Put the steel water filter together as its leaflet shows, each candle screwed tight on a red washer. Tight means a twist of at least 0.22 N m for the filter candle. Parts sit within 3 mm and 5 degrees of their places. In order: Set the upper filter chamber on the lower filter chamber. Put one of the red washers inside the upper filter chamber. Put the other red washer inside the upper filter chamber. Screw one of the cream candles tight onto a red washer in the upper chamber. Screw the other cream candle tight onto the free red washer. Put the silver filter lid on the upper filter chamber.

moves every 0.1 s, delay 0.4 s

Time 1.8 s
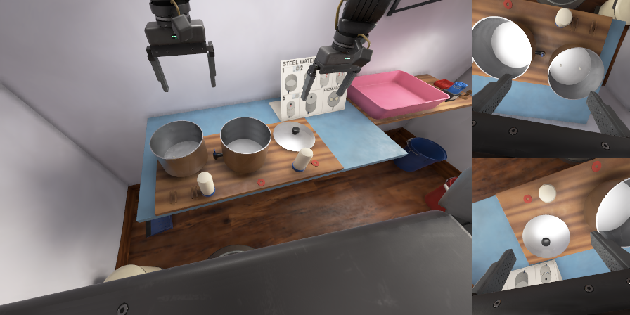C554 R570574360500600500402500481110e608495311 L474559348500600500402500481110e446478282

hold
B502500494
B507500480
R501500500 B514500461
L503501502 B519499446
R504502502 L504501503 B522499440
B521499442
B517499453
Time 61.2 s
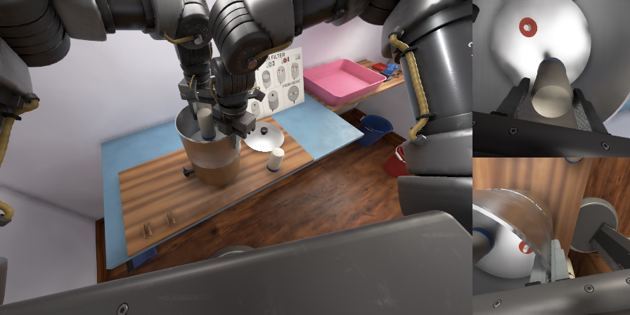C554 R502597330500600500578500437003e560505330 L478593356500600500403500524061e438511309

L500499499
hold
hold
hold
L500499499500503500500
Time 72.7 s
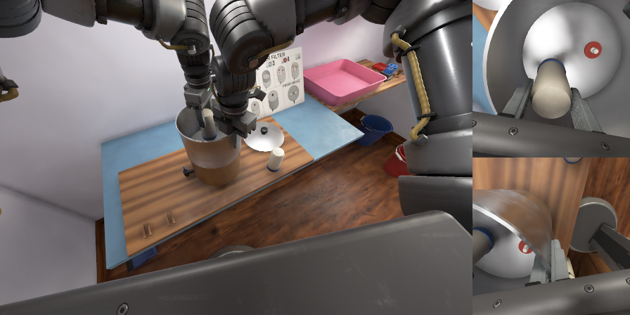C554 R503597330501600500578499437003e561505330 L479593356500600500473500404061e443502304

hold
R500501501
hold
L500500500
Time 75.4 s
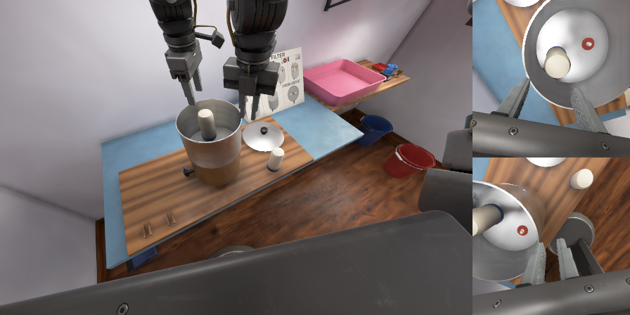C554 R516571335499600500599501486033e576489318 L472571358505600506498506400046e436492297

R535542511500457500500 L491509506503462485500
R530546510500458500500 L494511504501471488500
R524548508500462500500e513526513 L498510502500481492500
R516550505501472500500e506528515 L500506501500491496500
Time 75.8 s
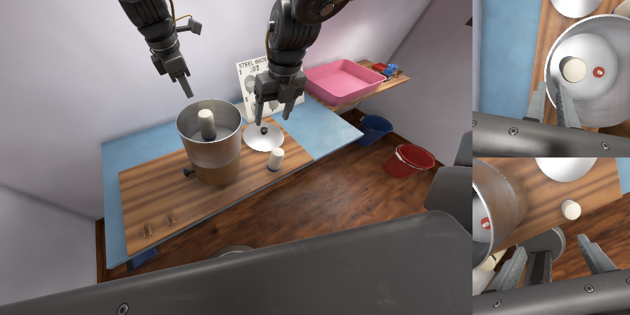C554 R533583340500600500591501542075e590495320 L467572361516597520555508417016e417497298

R509548503501484500500e505536519
R504539501501493500500e503534517
R501527500e501523511
R500513500500500500500e499510505
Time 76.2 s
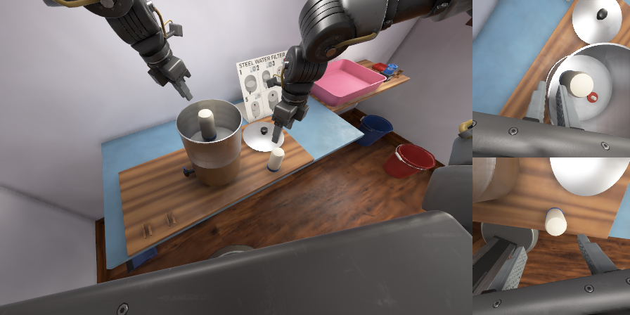C554 R543603344500600499558501581075e596506325 L465576363521594526578500438016e408503298

hold
hold
hold
hold
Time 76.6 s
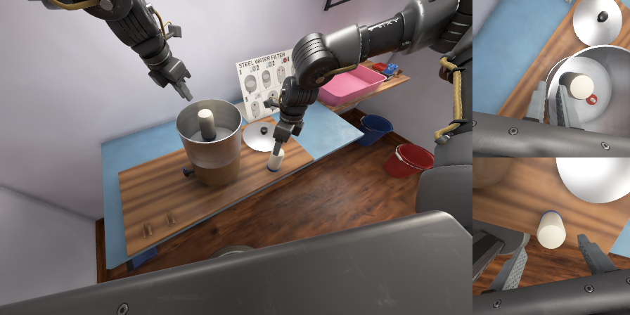C554 R544615344500600500553500585075e597516330 L465576363521594526578500437016e408503298

R500508500
R500516500
R501527499
R501531500
R500528500
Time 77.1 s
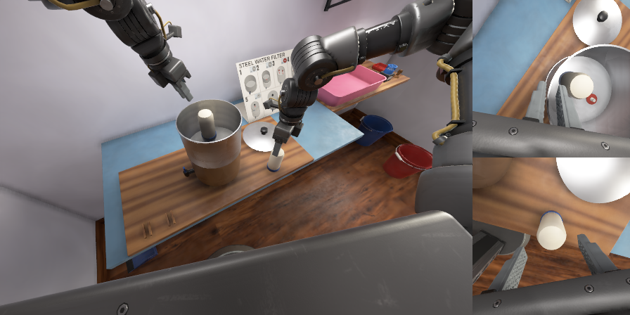C554 R544615344500600500553500585075e597517331 L465576363521594526578500437016e408503299

R500519500
R500509500
hold
hold
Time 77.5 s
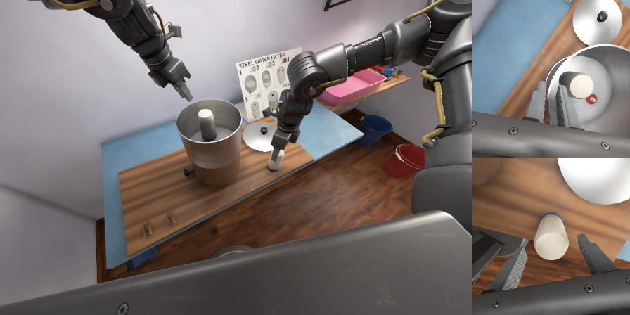C554 R545626344500600499553500585075e596525334 L465576363521594526578500437016e408503299

R500500500500500500470
R500500500
hold
hold
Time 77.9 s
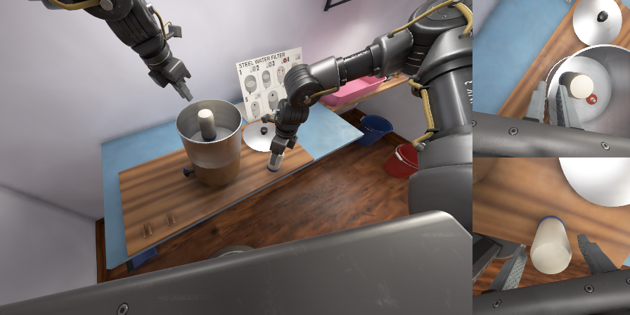C554 R545630344500600500553500585075e595527335 L465576363521594526578500437016e408503299

hold
hold
hold
hold
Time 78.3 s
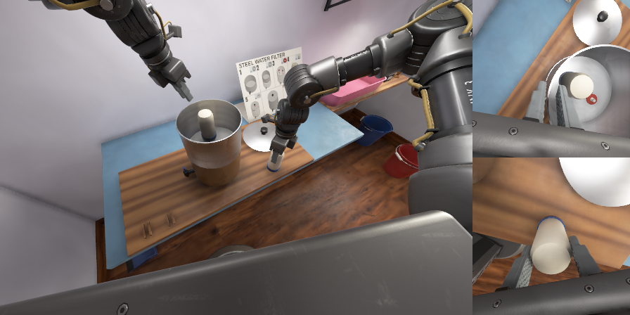C554 R545630344500600500553500585051e595527335 L465576363521594526578500437016e408503299

R500490500 L500506500
R500478500500498500500 L500513500
R500461500500492500500e503470488 L500521500
R499449499500485500500 L500526500
R499441499500478500500 L500530500
R499440499500473500500 L500529499
R498440500500471500500 L500523499
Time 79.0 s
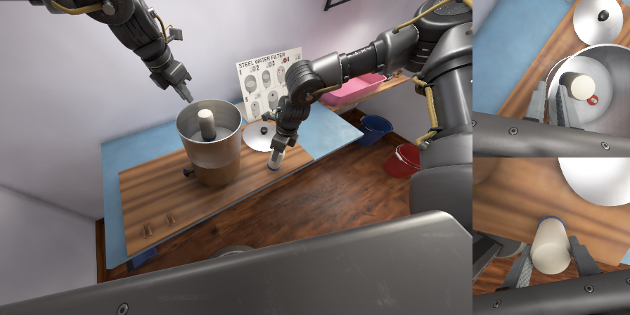C554 R545624344500600500551500586051e596521332 L466579363521594526578500437016e408506300

R496440500500470500500e497462476 L500517500
R491442498500470499500e491463477 L500508500
R484443497500470499500e485465478
R477445496500470500500e479467480
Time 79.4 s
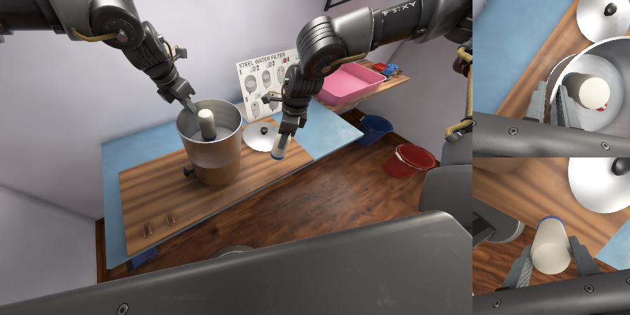C554 R545601344500600500521500598051e599506324 L466591363521594526578500437016e407512303

R471449495500470500500e473469481 L499500500501500499484
R464454494500470500500e466472484 L500500500
R458459494500470500500e460475485 L500500499500500500500
R452467493500470500500e456479487
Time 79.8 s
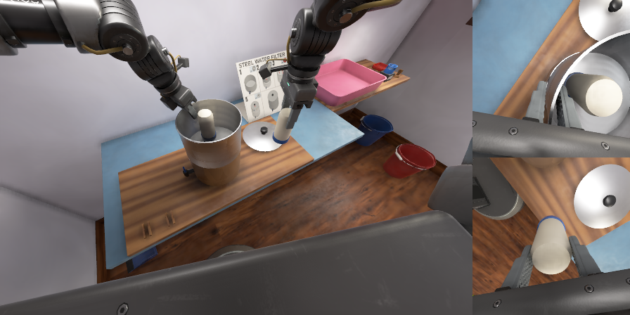C554 R540577343500600500480500598051e593491315 L466593363521594526578500437016e406513304

R448473492500470500500e452483488 L499500500
R445480491500470500500e450488489
R443487491500471500500e449493490
R444497491500475500500e450499493
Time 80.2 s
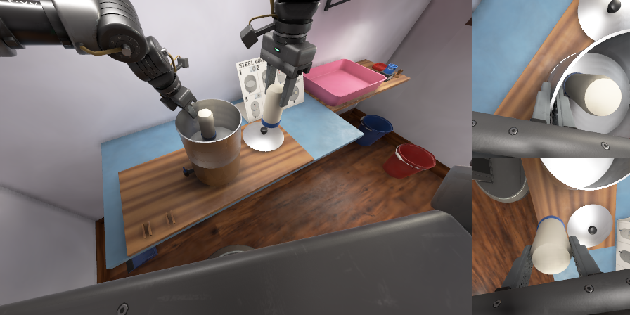C554 R525560341500600500441500581051e578481309 L466594363522594527578500437005e406514304

R447504492500481500500e454503496
R460511494500488501500e466507500
R476513496500495501500e481508504
R490510498e493506504
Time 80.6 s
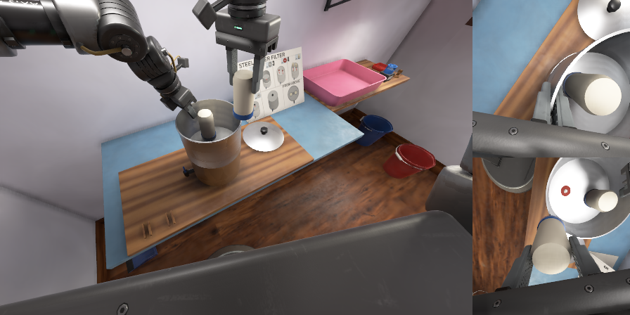C554 R503553337501600500414501551051e557477305 L466594363522594526578500437004e406514304

hold
R501500500500500500500
hold
hold
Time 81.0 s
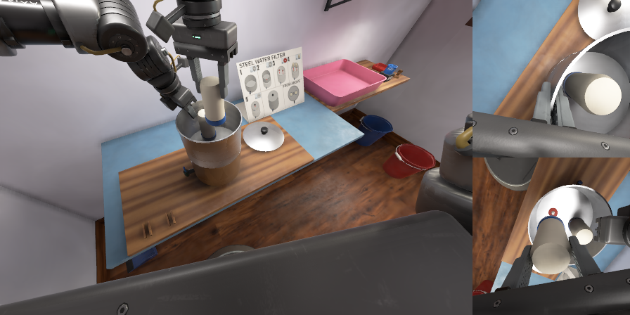C554 R489557335501600500407501537051e547480305 L466594363522594526578500437004e406514304

R500508500
R500518500
R501531501
R501539502
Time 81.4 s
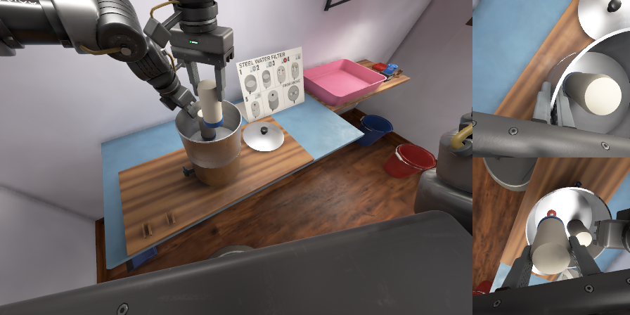C554 R488557335500600500407500537051e547480305 L466594363522594526578500437004e406514304

R501545501
R501545500
R501542500
R500536500
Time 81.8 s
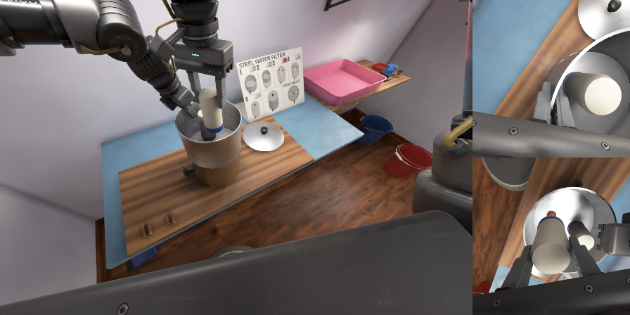C554 R488566335501600500407501537051e548485312 L466594363522594526578500437004e406514304

R500525500
R500515499
R501510499
R501508499
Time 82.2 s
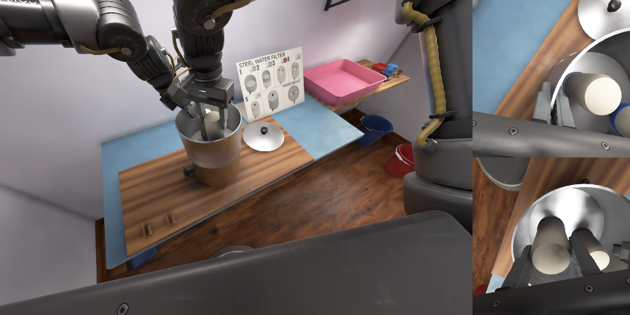C554 R488584336500600500407500537051e546494320 L466594363522594526578500437004e406513304

R501505500
R500502500
hold
hold
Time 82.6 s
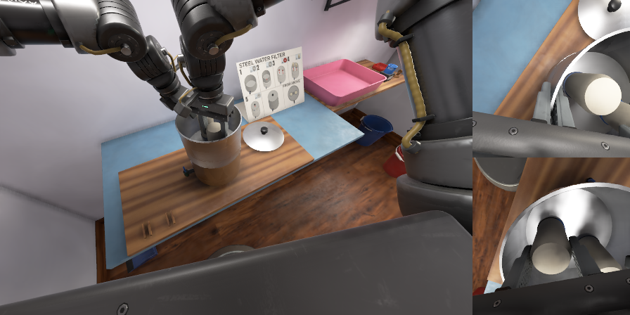C554 R488591335500600500407500537051e546497322 L466594363522594526578500437004e406514304

R500502500500516500500
R500502500500534500500
R500502500500549500500 L501500501
R500502500500556501500
R500502500500560501500 L501500501500500500500
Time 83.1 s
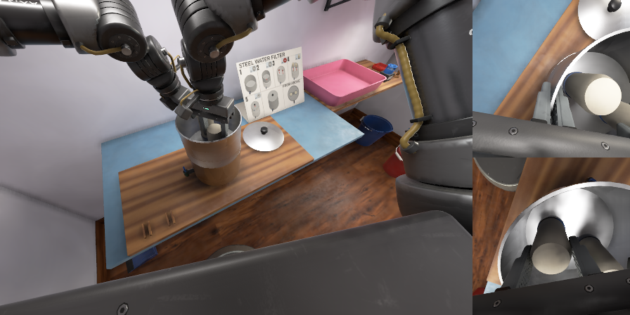C554 R488591336500600500408500539051e546498322 L466594363522594526578500437004e406514304

R500502500500560501500e502510508
R500502500500561500500
R500502500501561500500
R500502500501561500500e501507504
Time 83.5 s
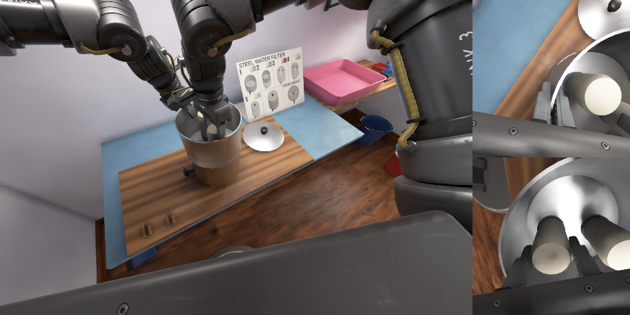C554 R488591336500600500453500588051e547502326 L466594363522594526578500437004e406514304

R500502501501561500500e500502501 L501500502
R500502501501560500500
R500502501501560500500e500500500 L501500502501500500500
R500502501501560500500e500500500
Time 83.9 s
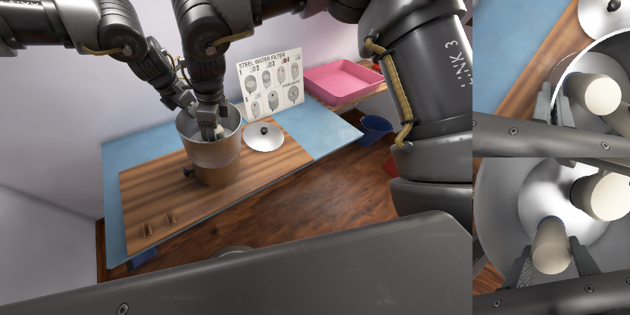C554 R488592335500600500534500594051e548506328 L466594363522594526577500437004e406514304

R500502501501561500500e499499499
R500502501500561500500e499500500 L501500501500500500500
R500502501500561500500e499500500
R500502501500561500500e499499499 L501500502
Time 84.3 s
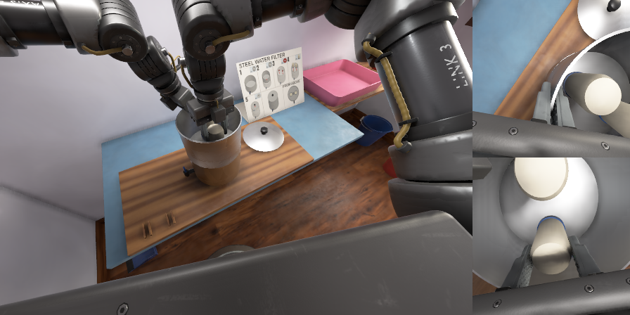C554 R488592336500600500592500539051e548506328 L466594363522594526577500436004e406514304

R500502501500561500500
R500502501501560500500e499501500
R500502501501561500500e499500500
R500502500501560500500e499500500
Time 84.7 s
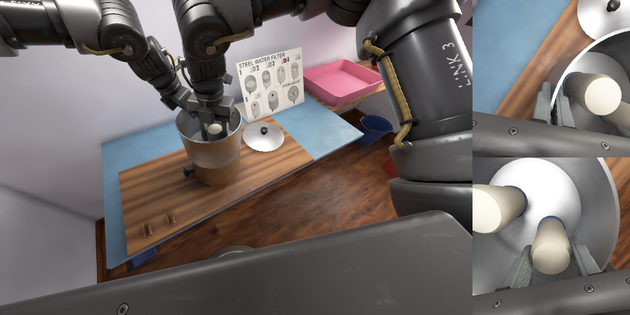C554 R488592336500600500590500456051e548505328 L466594363522594526577500436004e406514304

R500502500501559500500e499499499
R500502500501553500500
R500502500501546500510
R500502500500528500500e500504502
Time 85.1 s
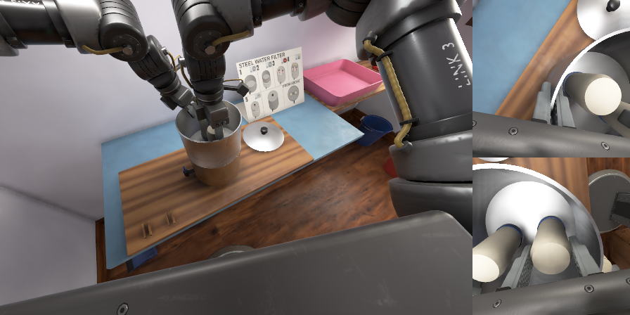C554 R488592336500600500528500404051e548506328 L466594363522594526577499436004e406514304

hold
R500502500
R500500500501497500500
R500500500501484500500
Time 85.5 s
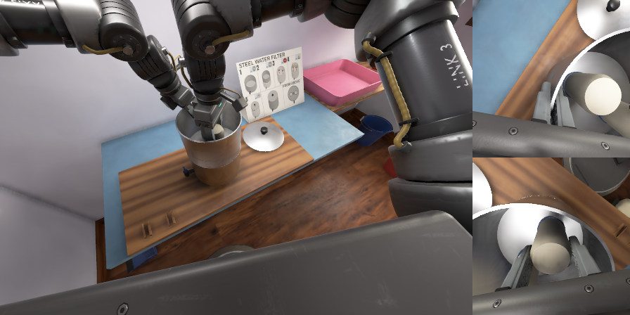C554 R488592336500600500461500408051e548507329 L466594363522594526577499436004e406514304

R500500500500468500500
R501500500500455500500
R501500501500447500500e499489494
R500500501500444500500
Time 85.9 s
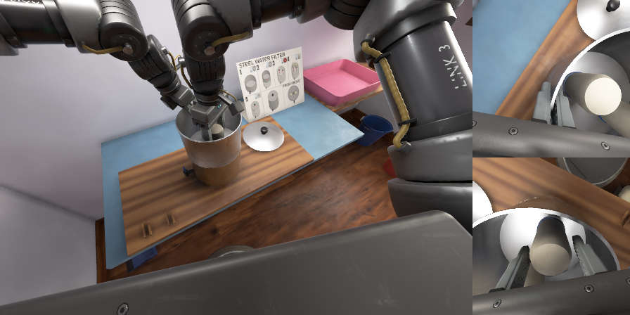C554 R488592336500600501460500408061e548506328 L466594363522594526577499436004e406514304

R500500500500442499500
R500500500500442500500e497490492
R500499500500443500500
R501500500500443500500
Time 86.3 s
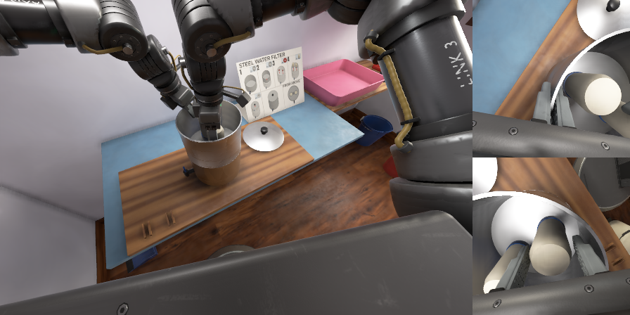C554 R488592336500600501523501403061e547503326 L466594363522594526577499436004e406514304

R501500500500442500500e496489491
R501500501500443500500
R500499500500443500500
R500500500500443500500
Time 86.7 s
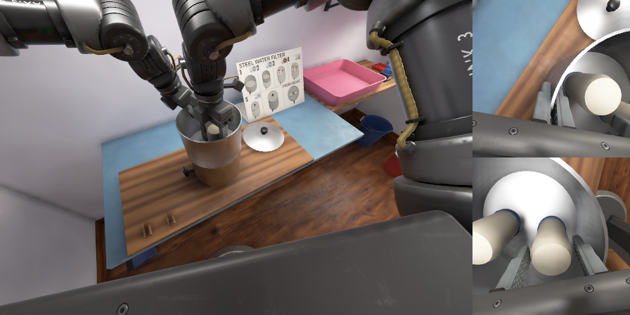C554 R488592336500600500586500448061e546499323 L466594363522594526577499436004e406514304

R500500500500442500500e494490489
R500500500500443499500
R500500500500443500500
R500500501500442500500
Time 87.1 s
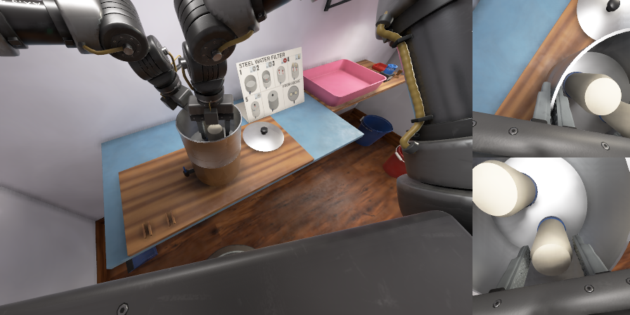C554 R488592336500600500596500526061e545495320 L466594363522594526577499436004e406514304

R499500499500442500500
R500501498501442499500e492495493
R500499500501442499500e496497496
R500500500500442500500e499500500
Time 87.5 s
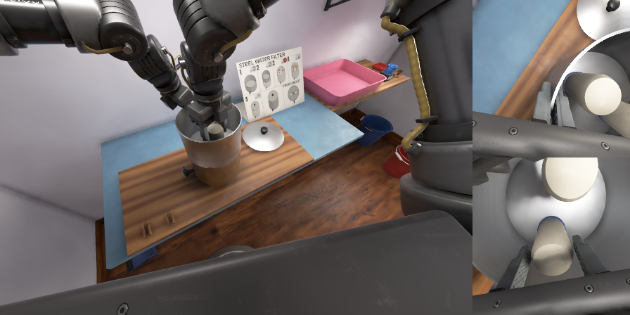C554 R489592336500600500549500587062e543491316 L466593363522594527576500436005e405514304

R500500500500443500500e499499499
R500500500500442500500e500500501
R501500500500443500500
R501500500500449500500e501502502
